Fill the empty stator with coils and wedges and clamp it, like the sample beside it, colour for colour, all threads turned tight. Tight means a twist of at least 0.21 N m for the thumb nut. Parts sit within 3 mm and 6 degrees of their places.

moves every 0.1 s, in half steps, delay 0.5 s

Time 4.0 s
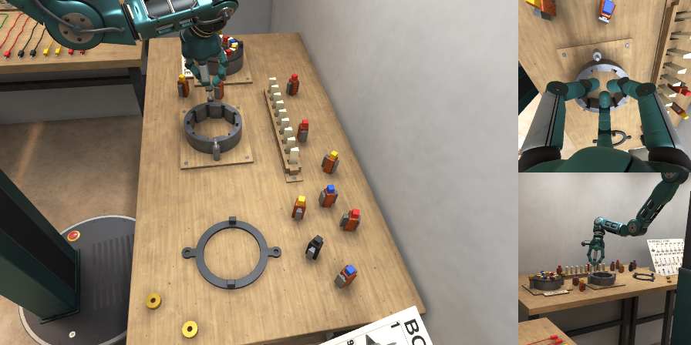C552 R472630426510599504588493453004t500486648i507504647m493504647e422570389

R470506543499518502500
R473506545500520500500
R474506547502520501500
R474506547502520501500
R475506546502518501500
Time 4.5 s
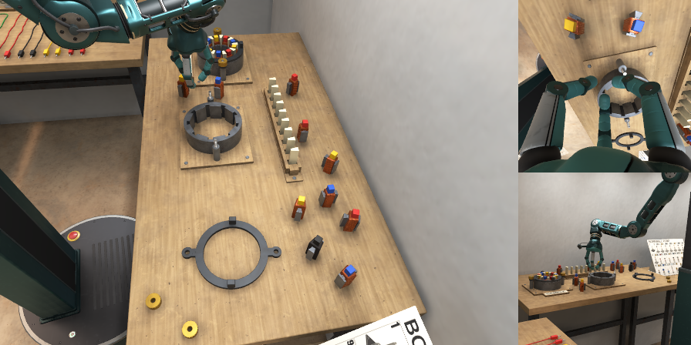C552 R460632435500600500583499444027t500478653i519511652m481511652e417572392

R477504542500518500500
R480504537500516500500
R482504529501514498500
R489502519503510499500
R493500512
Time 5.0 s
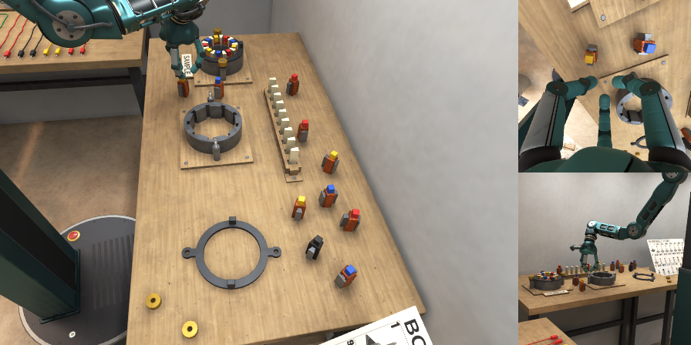C552 R453634447500600500572500430027t500478652i519511652m481511652e413573396

hold
R499502502500500500500
hold
R500500500
hold
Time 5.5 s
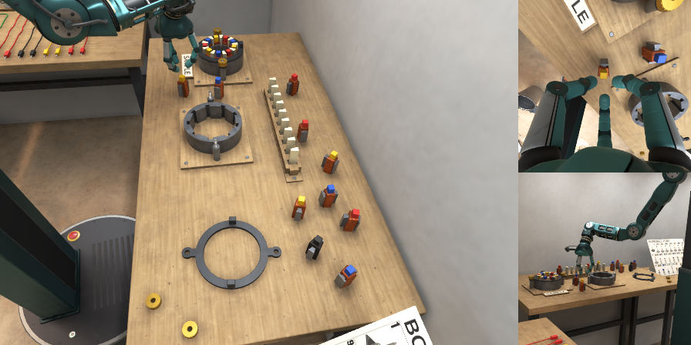C552 R449635454500600500564500423027t500478652i519511652m481511652e410574397

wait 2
R500506500
R500514500500502500500
R503524499500504500500
R503532499500504500500
R502536501
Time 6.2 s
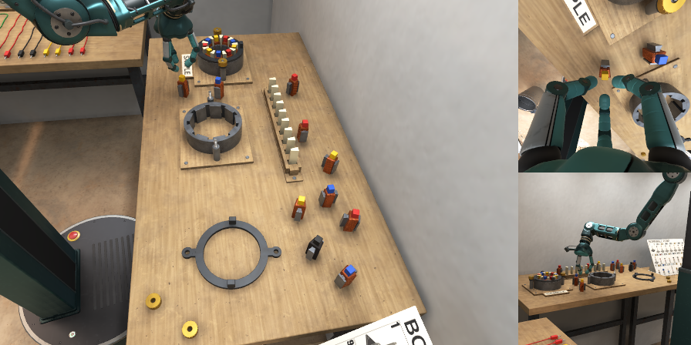C552 R449635454500600500564500423027t500478652i519511652m481511652e410574397

R502536501500502500500t500503500i498499500m502499500
R500528500t500505500i496497500m504497500
R500518500t500505500
R500508500t500505500i495497500m505497500
Rt500504500i495497500m505497500
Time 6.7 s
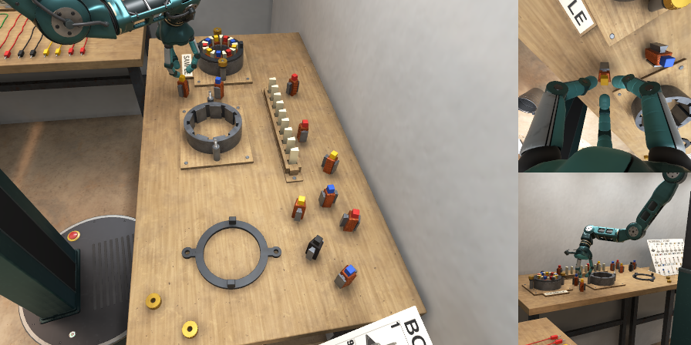C552 R449641454500600500562500422027t500478652i519511652m481511652e411573398

Rt500507497i491495496m509495496
Rt500514492i483490488m517490488
R500498500t500515491i482490487m518490487
R500486500t500513493i484491490m515491490
R500470500t500517491i479488486m519489487
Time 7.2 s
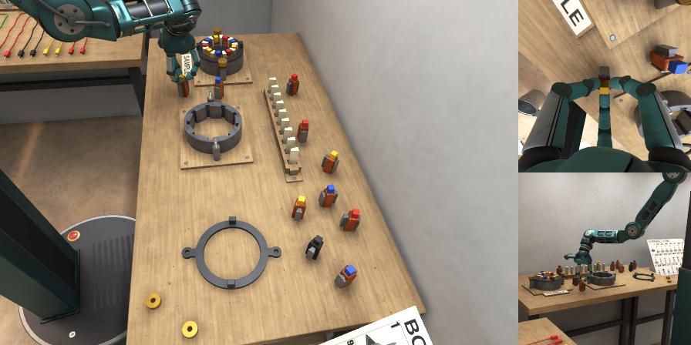C552 R449646455500600500561500421016t500484653i514508653m486508653e411573398

R500452500t500520488i475485482m524486483
R501436498t500521487i474485480m524486481
R500426496m524486482
R503426490
R509436473500504500500t500521487i473484479m524486482
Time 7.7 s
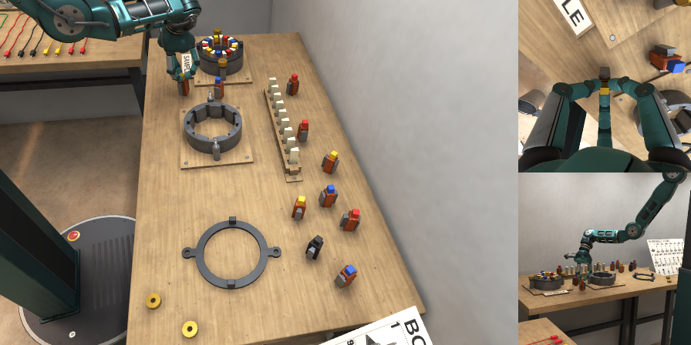C552 R449643455500600500562500421011t500486651i512507651m489507651e411573398

R517448452500508500500t500522486i472483478m524486481
R525466427499510502500i472483478m525486481
R533480406499514502500i472483478
R539492388499518502500i472483478
R543498379498520499500
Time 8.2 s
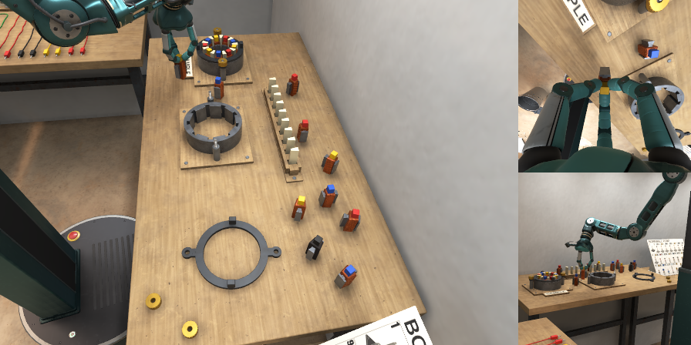C552 R450626452500600501561500421010t500486651i512507651m489506650e410575396

R543502379498522499500
R540506386498524499500
R534508404500520500500i472482478
R527508423500516500500i472482477
R518506448497510501500i472482477
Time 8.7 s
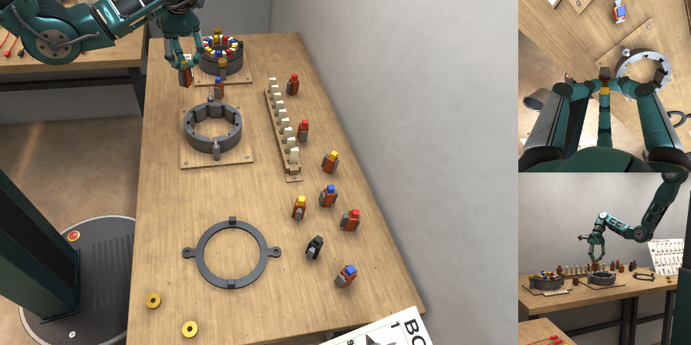C552 R459621427500600501549501413010t500486651i512507651m490506650e409578384

R511504469497506501500i472482477
R505500487i472482477
Rt500523486i472482477
R499498502498500499500i472482477
Ri472482477
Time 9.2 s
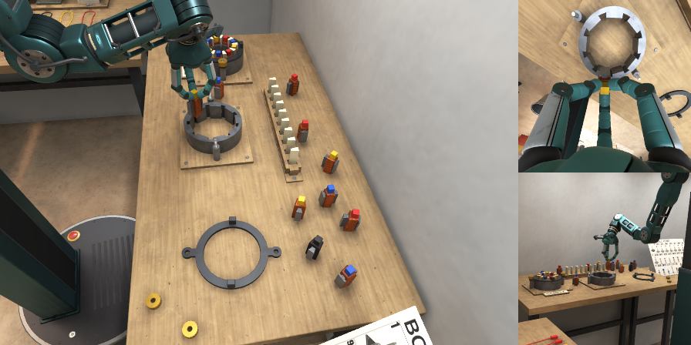C552 R467623403500600501534501406010t500486651i512507651m490506650e410579375

Ri472482477
Ri472482477
Ri472482477
Ri473482477
R500500500t501522486i473482478m524486482
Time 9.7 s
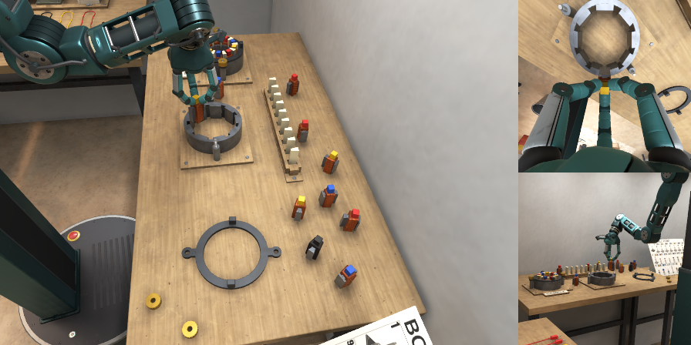C552 R468623402500600500533500406010t500486651i512507651m490506650e410579375

R500504500504498498500i473482478
R499510497505496496500i473481478
R499518497504496498500t501523486i472481477m525486481
R500522500502496497500t501523486i472481477
R500528500t501523486i472481477
R500530500t501523486i472481477
R500528500t501523486i473481477m525486482
R500522500t501523486i473481477
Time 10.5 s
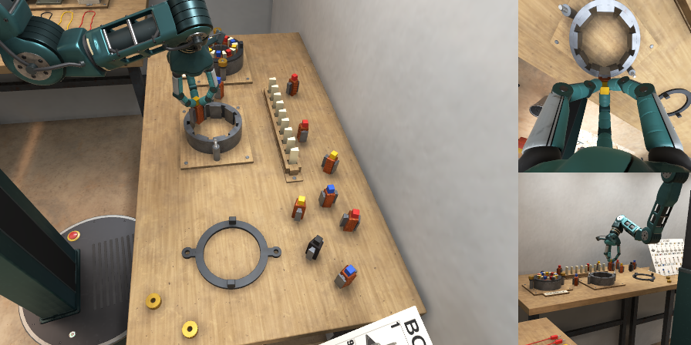C552 R468625401502600502535501406010t500486651i512507651m489506650e409579374

R498516499t501523486i473481477
R498514499t501523486i473481477m524486482
R500518500t501523486i473481477
R500526500503500499500t501522486i473481477
R500532500504500498500t501522486i473481477
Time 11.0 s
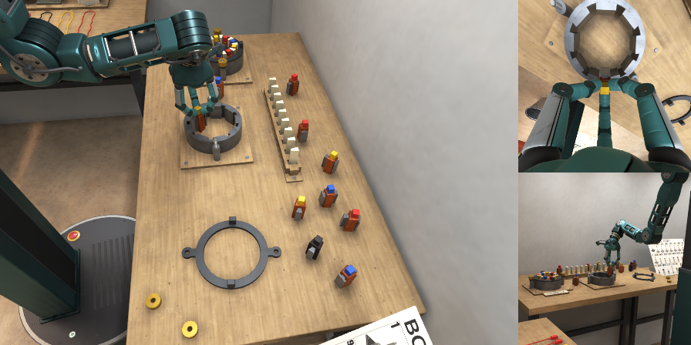C552 R468633402503600502536501407010t500486651i512507651m490506650e407580374

R500534500t501522486i473481477
R500532500501500498500t501523486i473480477
R500526500501500498500t501523486i473480477
R500514500t501523486i473480477
Rt501523486i473480477
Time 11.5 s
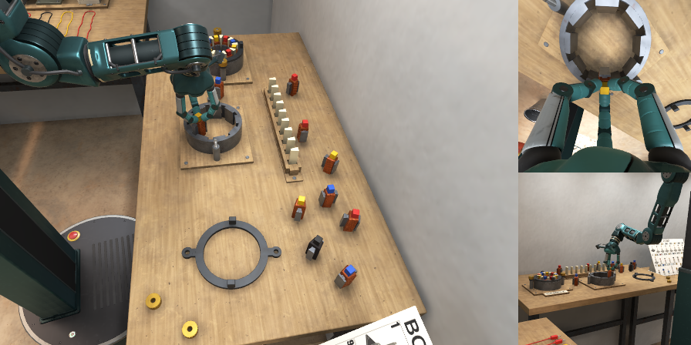C552 R468638402503600503536502407010t500486651i512507651m490506650e407580374

Rt501523486i473480477m524487483
Rt501523486i473480477
R500504500t501518490i479484484m518490488
Rt500506497i492494496m507496497
Rt500499500i501500500m499500500
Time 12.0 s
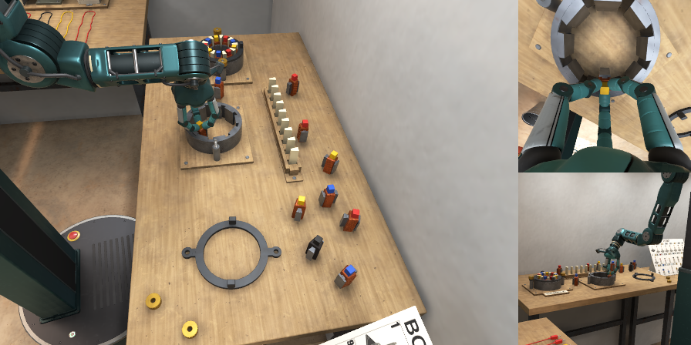C552 R468644402504600504536503407010t500486651i512507651m490506650e407580374

Rt500499500
Rt500499500i501501500m498501500
Rt500499500i501501500
hold
Rt500499499i500500499
R500496500
R500484500
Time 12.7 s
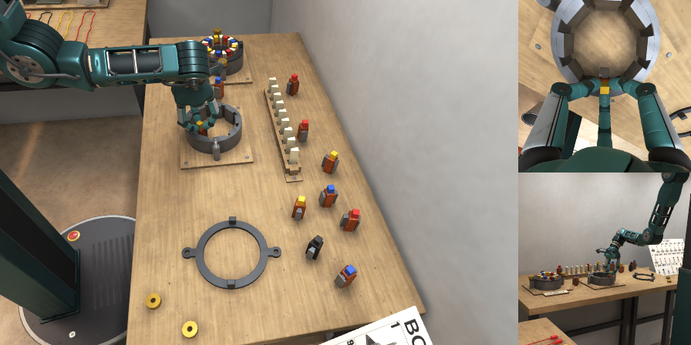C552 R467644402504600504536503407014t500484651i514508652m488507651e407580374

R498472499
R489458496t500501500
R473450491t500498501i502501501m497501500
R441458478t500497501i503502501m496503501
R415476470t500496501i504502501m495503501
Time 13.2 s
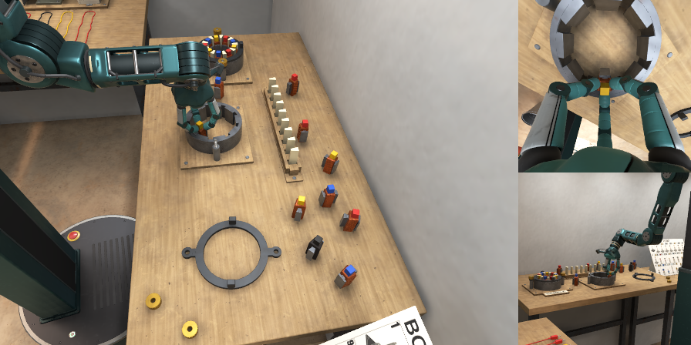C552 R468644402504600504536503407016t500483651i515509651m487507651e406580374

R419492472t500497501m496502501
R441502481t500498501i502501501m497502501
R471504490
hold
hold
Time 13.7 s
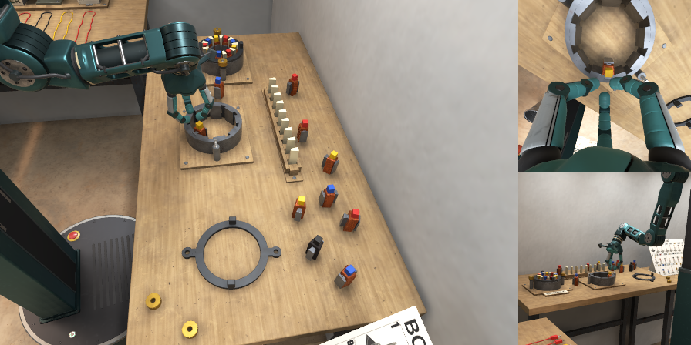C552 R459634398504600504536503407021t500481651i517510651m485509651e395583371

hold
hold
B506500495
B517500486
B530499475
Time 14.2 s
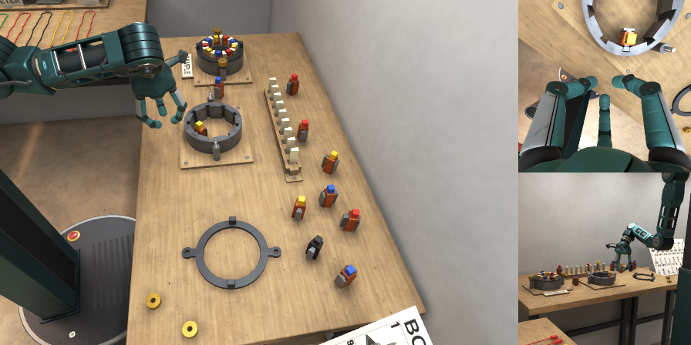C552 R449633395504600504536503407027t500478652i519511653m481511652e387585370

B541499465
B550498458
B558498452
B564497448
R499500497 B567497445
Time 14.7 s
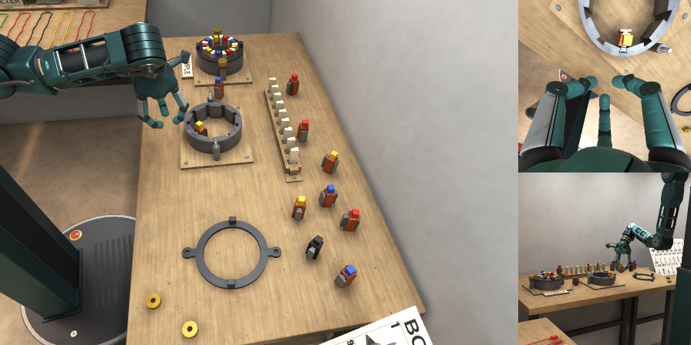C552 R452633394505600504534502406027t500478652i519511653m481511652e394585371

B567496444
B565497446
B561497451
B555497456
B546498462
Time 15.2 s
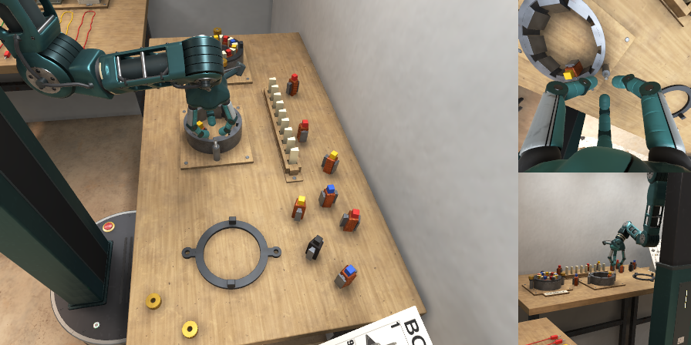C552 R486633385505600503518502402027t500478652i519511653m481511652e425585372

B536499472
B524499481
B512499490
R493496503
hold
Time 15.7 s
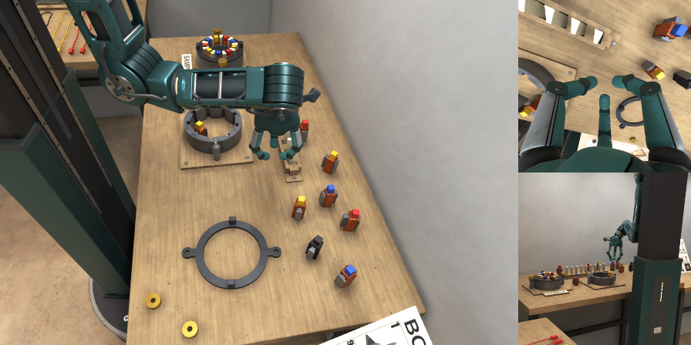C552 R519634368505600503499503400027t500478652i519511653m481511652e455585367

hold
hold
hold
hold
hold
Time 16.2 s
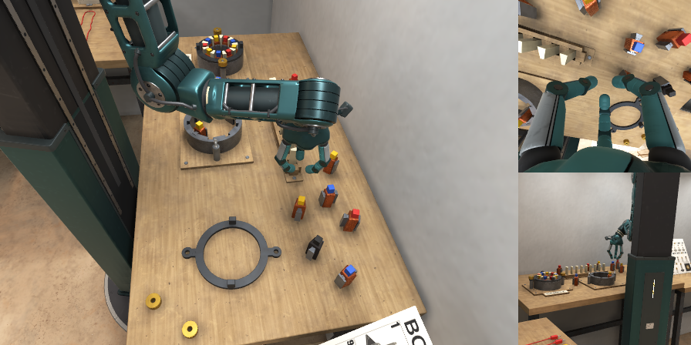C552 R528634362505600502494503400027t500478652i519511653m481511652e461585366

hold
R506498506500496500500 B500500500
R517498515498492499500
R537498527498484499500
R555498540498476496500
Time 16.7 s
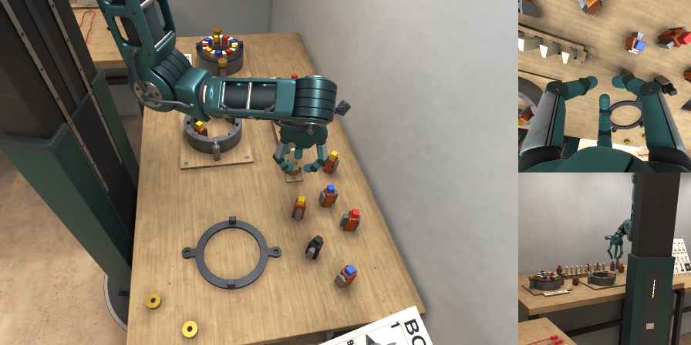C552 R527634363505600502494503400027t500478652i519511653m481511652e461585366

R571498552498470496500
R581502560497466493500
R575506557499470495500
R560508548499476495500
R541506532499484497500
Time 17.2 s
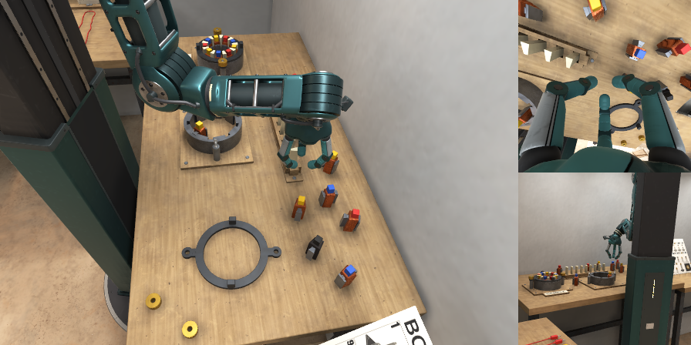C552 R532633367506600502503502400027t500478652i519511653m481511652e468584365

R526504518499490497500
R512502507
hold
hold
hold
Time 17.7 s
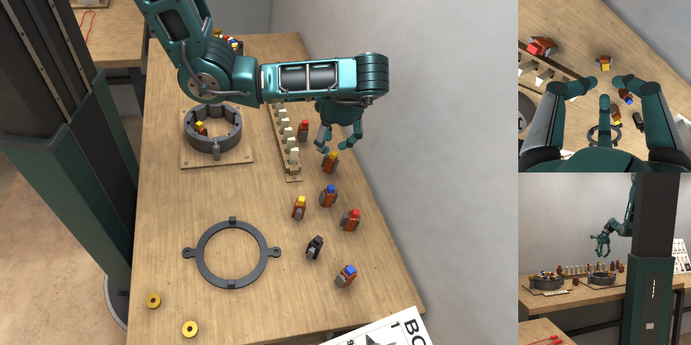C552 R550634380510600501528498404027t500478652i519511653m481511652e485579367

hold
R500506500501500503500
R501514498500500504500
R504524498498500511500
R503532499497498517500
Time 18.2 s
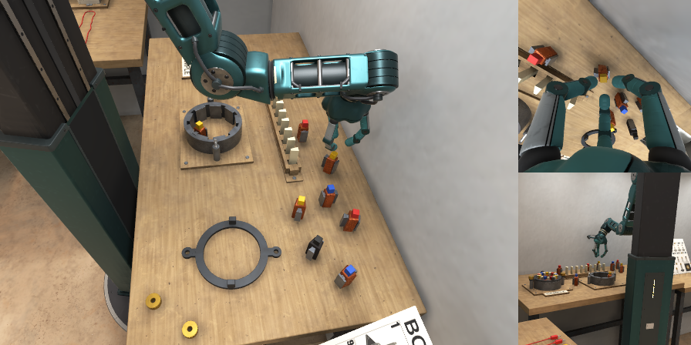C552 R553635382511599501531498405027t500478652i519511653m481511652e486578367

R503536499497498512500
R501536498499500506500t500503500i497498500m502499500
R498528499t500505500i495497500m504498500
R498516499t500505500
R498508499t500505500i495497500m504498500
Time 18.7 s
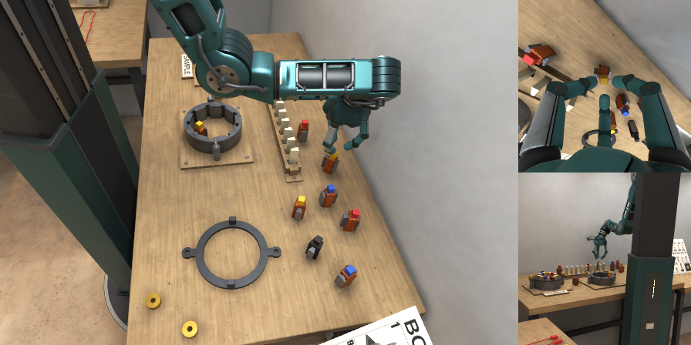C552 R553639382503600500531499405027t500478652i519511653m481511652e491576367

Rt500504500i496498500m504498500
Rt500501500m504498500
Rt500508496i489494494m510495495
R500500500t500516491i480488486m518489488
R500486500t500514493i484490489m514492491
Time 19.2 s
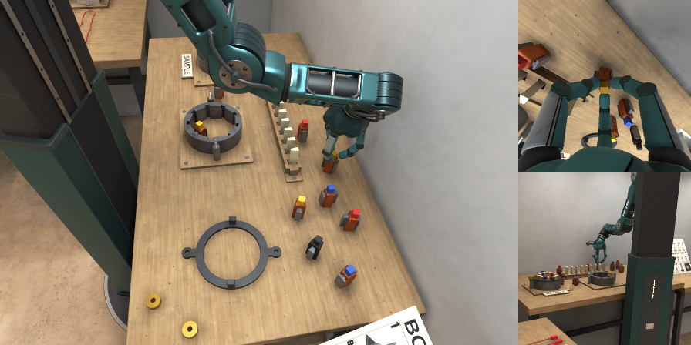C552 R553646381500600500531500405018t500483653i515508653m485509652e494574367

R500468500t500511494i487492491m511494493
R500448500t500511494
R499432502t500512494i486491491m512493493
R493424503t500515492i482489488m515491490
R486426508499506502500t500518490i478487485m520488487
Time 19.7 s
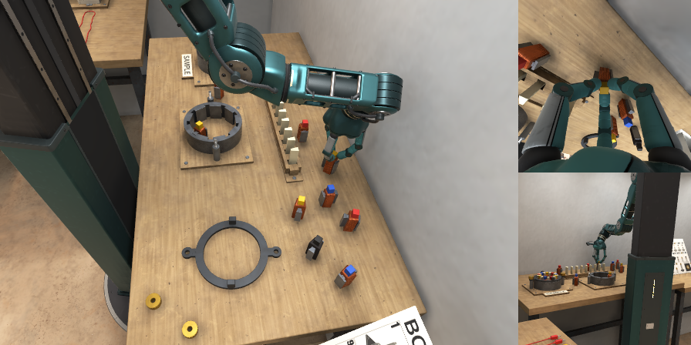C552 R553646381500600500531500405012t500485652i512507652m488507651e494574367

R466440517499520502500t500521488i475485482m522487484
R444454527500532500500i475485482
R416472543502538501500i475485482
R396484552502536501500i475485482m521488485
R382492560500534500500
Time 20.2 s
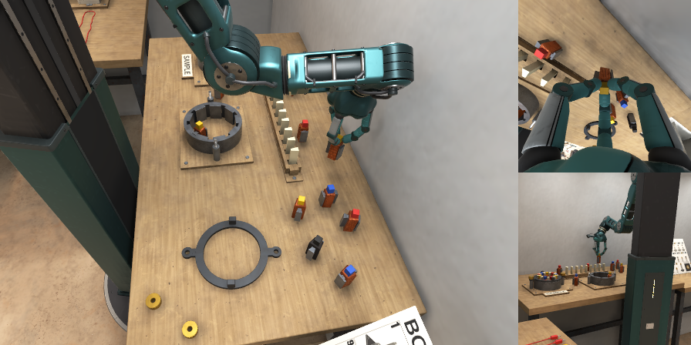C552 R552628382501600500530500405011t500486652i512507651m488507651e491576368

R376494563500532500500
R375496565500528500500
R378498567502522501500i476485482m520488486
R391502581502516501500i476484482
R398504593502510501500i476484482
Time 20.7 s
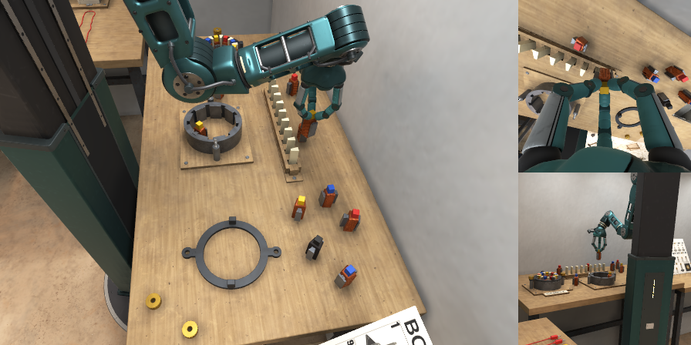C552 R529621393500600500499500400010t500486652i512507651m489506650e467584370

R396506584i476484482
R390508562502502501500i476484482
R396506533i476484482m520488486
R411504512i476484482
R436504501502498501500i476484482
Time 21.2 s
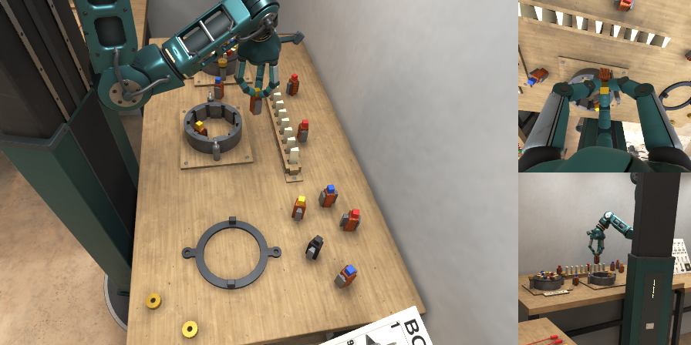C552 R499621414500600499481499402010t500486652i512507651m489506650e443584363

R463502499i476484482m520488486
R484500500i476484482
Ri476484482
Ri476484482m519488486
Ri476483482m519488486
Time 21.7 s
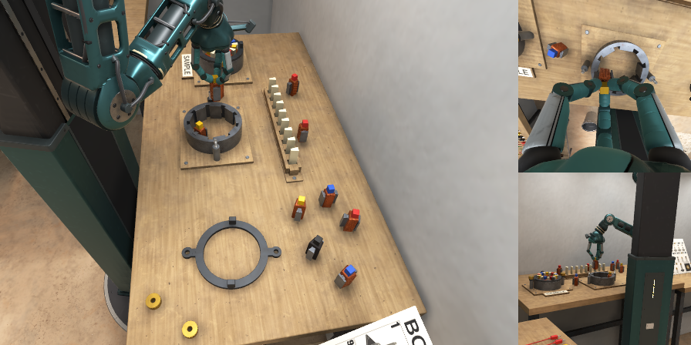C552 R474623422501600500481500402010t500486652i512507651m489506650e442582348

Ri477483482m519488487
Ri477483482m519488487
Ri477483482m519488487
Ri477483482m519488487
R500500500i477483482m519488487
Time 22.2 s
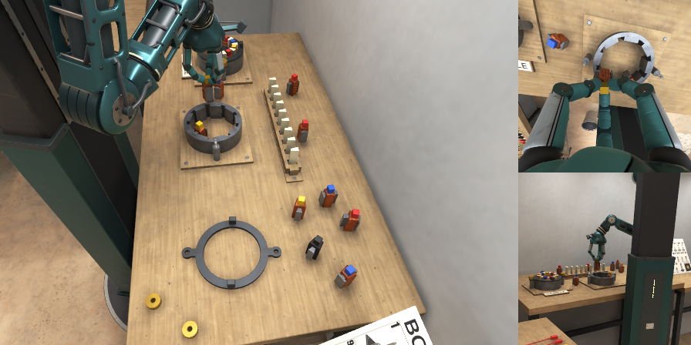C552 R472623422500600500481500402010t500486652i512507651m489506650e442581346

R498504499501500498500i477483482m519488487
R495510497502500497500i477483482m519488487
R495518497505500496500t501521488i477483482m519488487
R497524498t501521488i477483482m519488487
R498526499502500497500t501521488i477482482m519488487
R498526499t501521488i477482482m519488487
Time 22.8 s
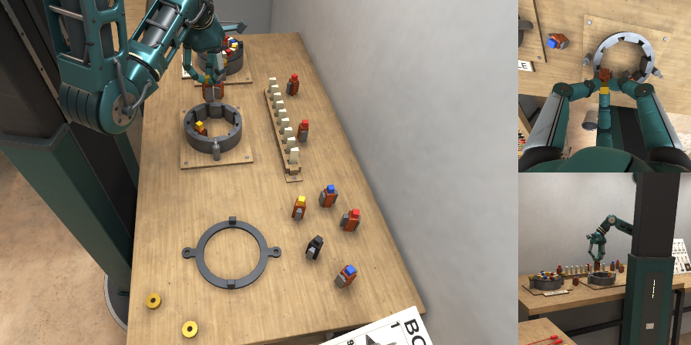C552 R472623422500600500481500402010t500486652i512507651m489506650e442581346

R498524499t501521488i477482482m519488487
R500520500t501521488i477482482m519488487
R500518500i477482482m519488487
R500516500i477482482m519488487
R500518500i477482482m519488487
